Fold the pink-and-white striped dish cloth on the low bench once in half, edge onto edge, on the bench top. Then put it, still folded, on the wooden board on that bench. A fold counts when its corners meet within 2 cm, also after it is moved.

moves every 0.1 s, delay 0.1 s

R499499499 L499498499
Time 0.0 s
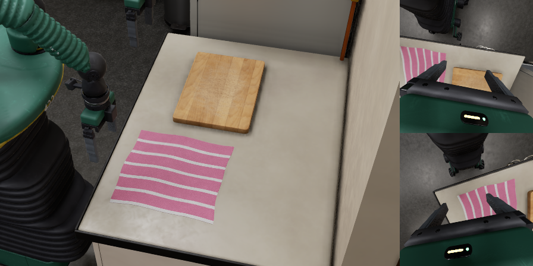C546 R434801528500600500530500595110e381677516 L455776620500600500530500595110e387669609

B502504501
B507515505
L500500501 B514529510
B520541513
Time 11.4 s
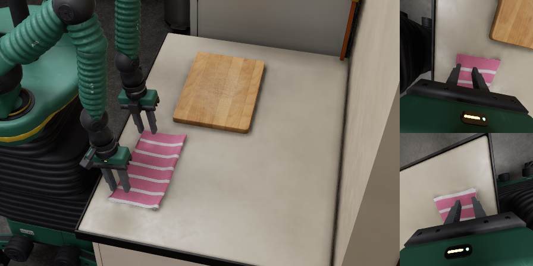C546 R444837518516599496405517526032e429692533 L459836576516599496595483474033e446695605

R507484498501499503500 L509484501501499503500
R515487495501499504500 L517487500501499504500
R527494490501499505500 L528496499501499505500
R536502488501499506500 L537503498501499506500
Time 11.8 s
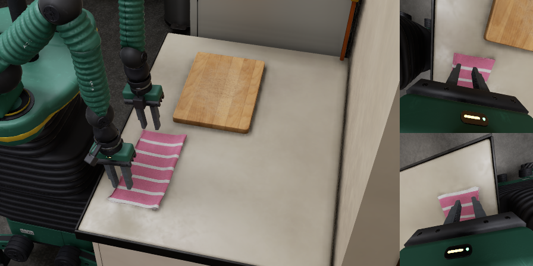C546 R446832518513599497404514525032e422688525 L462832577513599497596486475033e447693612

R539506489502499507500 L541507497501499507500
R538507490502499507500 L540508495501499507500
R533506492502499504500 L534507495501499505500
R526505494501499502500 L526505496
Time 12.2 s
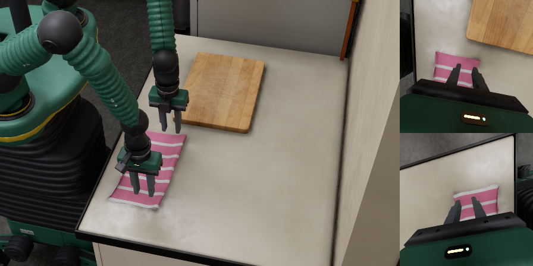C546 R463834512502600499403502523032e425696509 L480834575502600499597498477033e460705622

R514502497 L515502498500500500500
R504499500
hold
hold
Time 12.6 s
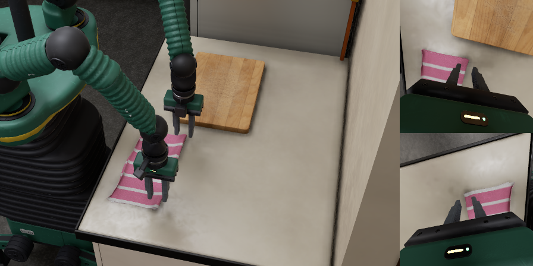C546 R471836510500600500403500522032e427702506 L487836573500600500597500478033e464711623

R500507502500501500500 L499507501500501500500
R501515504500502500500 L500515502500502500500
R501517504500502500500 L501517502500502500500
R501514503 L500514501
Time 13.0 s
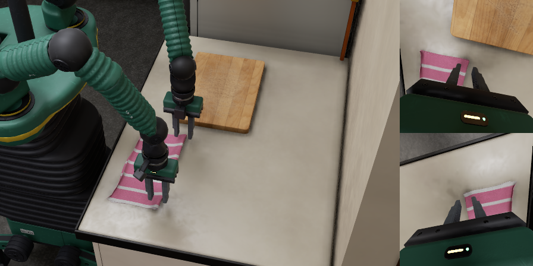C546 R471839511500600501403500524032e430704506 L487839574500600500597500476033e465713622

R500511501 L499510501
R498508501500500500494 L498508501500500499493
R497503502 L497504501
R495502502500501499490 L495502502500501500487
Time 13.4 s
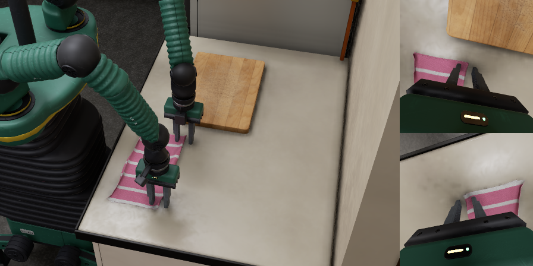C546 R471844512500600500403499525028e432708507 L487844574500600500597500475031e466716620

R495502502 L495503502
R495502502500500500491 L496503502500500500491
R494502502 L494502502
R495502501500500500495 L495502502
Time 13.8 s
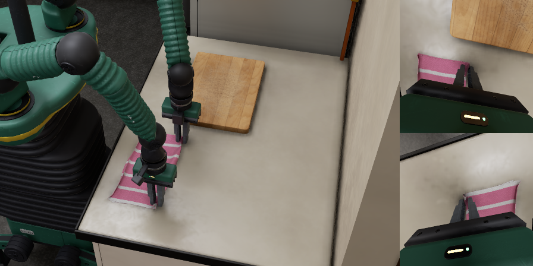C546 R469844512500600500403500525009e432707508 L485844574500600501597500475009e465716620

R495502501 L495503502
R496502501 L496503502
hold
R497502500
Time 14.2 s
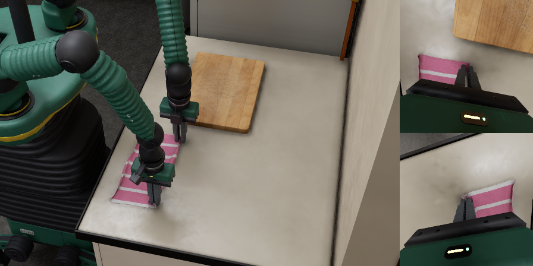C546 R468844513500600500403500525003e432706508 L484844575500600500597500475009e465715619

L498503502
hold
hold
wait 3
R493492502 L493492503
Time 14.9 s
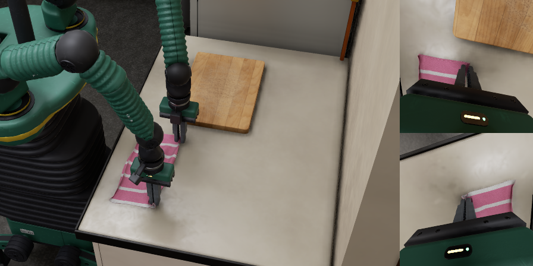C546 R468844513500600500403500525003e432706508 L484844575500600500597500475009e465715619

R488480503 L488480505
R485466505 L485466506499500500495e489473514
R483456507 L483456508499500500493e485468518
R484450510 L484450510500500500500e480465520
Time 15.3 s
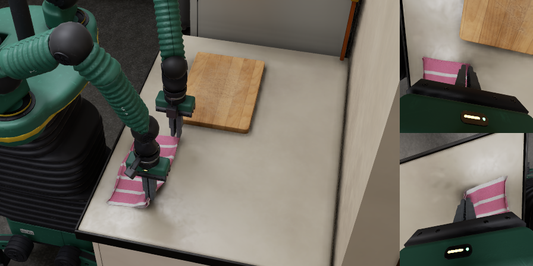C546 R464837514500600500403500525003e427699509 L480837576500600500597500475007e462707622

R487449511 L487449511e477467521
R492466508 L492466508
R497487504
hold
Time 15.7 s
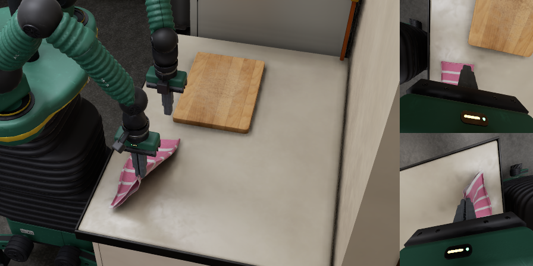C546 R459818518501600500403501525003e414686513 L475818580501600500597499475000e453694630

hold
L500499500
hold
hold
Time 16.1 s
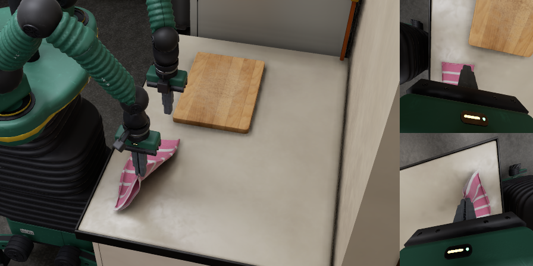C546 R459818518500600500403500525003e414686512 L475818580500600500597500475000e453694630

L499499501
L499499501500500500510
R501504497500499500500 L501501498500499500509
R504512491500497500500 L503505493500497500514
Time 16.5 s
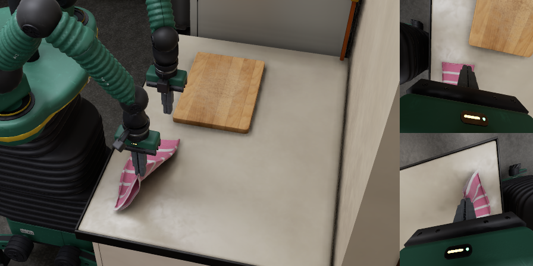C546 R459818518500600500403500525003e414686512 L475818580500600500597500475000e453694630

R509520485500496500500 L506511489500496500500
R512527482500495500500 L508516486500495500516
R513530482500494499500 L509519485500494499500
R513530484499494499500 L508520486500494499500
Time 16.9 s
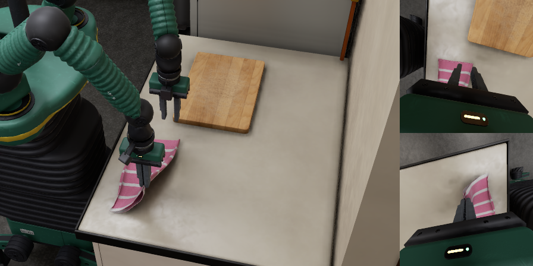C546 R463827512499600501402499520003e420693507 L478823576499600500598501480033e456699626

R513526488499495499500 L505519489499495500500
R511521492499496500500 L504517492499496500500
R509516495 L503515494
R508513496499499499500 L502512496500499499500
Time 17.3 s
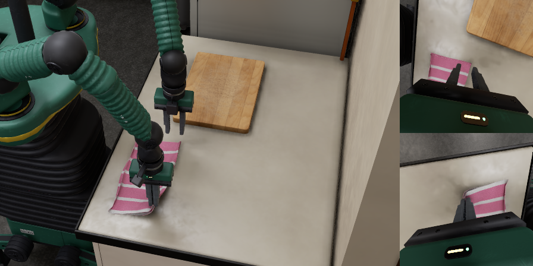C546 R468838507500600501401500513003e427704503 L480831571499600500599501487032e460706620

R505508498 L501507498
hold
R500499500 L499499501
hold
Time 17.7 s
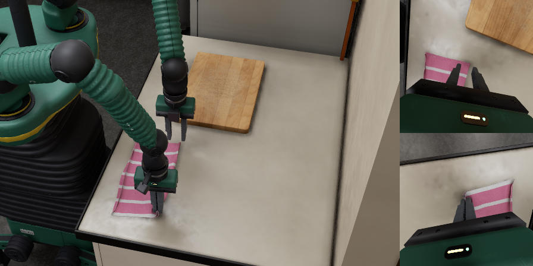C546 R471843505500600500401500512003e430708502 L482836569500600500599500489032e461709617

hold
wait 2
R499498500
hold
hold
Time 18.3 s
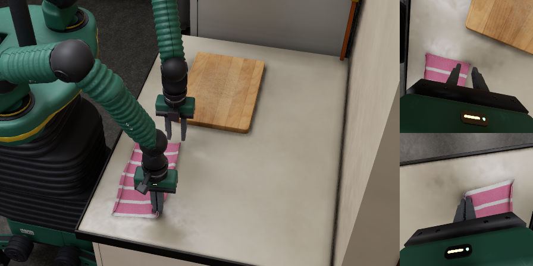C546 R471843505500600500401500512003e430708502 L481835569500600500599500489032e461709617

L500500499
L500507495
L501514491
L501516492
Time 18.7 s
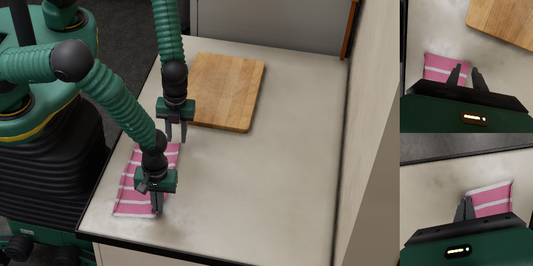C546 R471843505500600500401500512003e430708502 L482838567500600500599500489032e462710616

L500514495
L500512498
L499509500499500500494
L497504501
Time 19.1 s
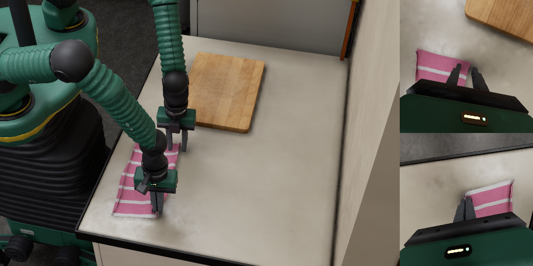C546 R471843505500600500401500512003e430708502 L482844565500600500599500489032e463716613

L496503501500500499491
L494503501
L495503501500500500491
L494503502
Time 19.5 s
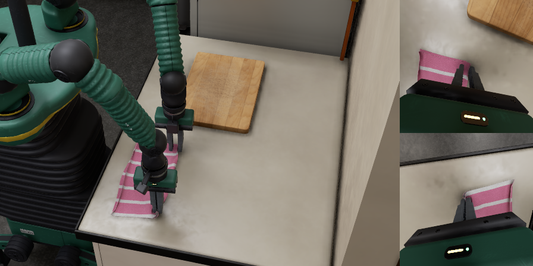C546 R470843505500600500401500512003e430708502 L480844565500600500599500489012e463716612

L495503502499500500495
L494503502
L495503502
hold
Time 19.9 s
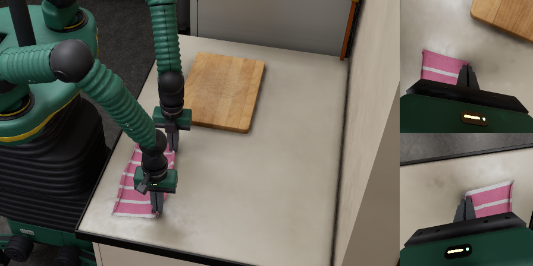C546 R471843505500600500401500512003e430708502 L479844565500600500599500489003e463715612

hold
hold
R495488502 L493493503
R489477503 L487481504e495485507
R485465504 L485466504e490475511
